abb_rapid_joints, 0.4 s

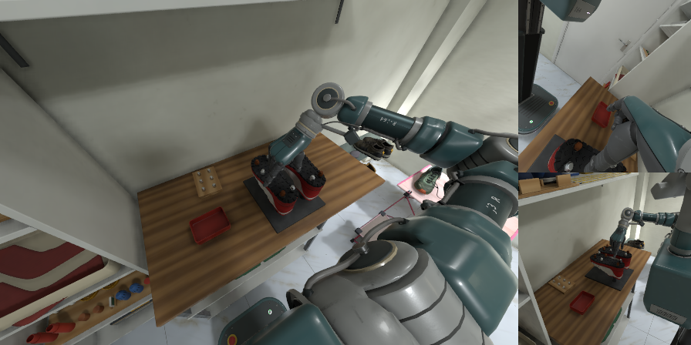R joints 22 89 -18 117 -54 76 113, 365 -265 289, 3 5 -100, -2 100 5, 72, tips 15 -12 123, 15 106 124, 6 44 75, -10 40 66, -21 39 60. Torso joints 720. Base. Head -30 49. Camera 119 -44 678, 57 -33 -76, -50 -87 0
MoveAbsJ [22.3,88.6,-17.6,117.2,-53.7,76.0,113.2], vmax, fine, tool0;
g_MoveTo 71.9;
Set_thumb [15.1,-12.3,123.0];
Set_index [15.3,105.6,123.7];
Set_middle [5.7,43.8,74.5];
Set_ring [-9.8,40.4,66.3];
Set_little [-21.5,38.6,60.2];
Set_torso [719.6];
Set_base [0.0,0.0,0.0];
Set_head [-30.1,49.0];

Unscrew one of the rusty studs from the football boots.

MoveAbsJ [22.4,89.0,-17.7,117.3,-55.0,78.0,115.1], vmax, fine, tool0;
g_MoveTo 71.7;
Set_thumb [14.9,-12.0,123.1];
Set_index [15.6,105.6,124.2];
Set_middle [5.7,43.7,74.4];
Set_ring [-9.9,40.6,66.3];
Set_little [-21.3,38.6,60.1];
Set_base [-0.1,-0.2,0.0];
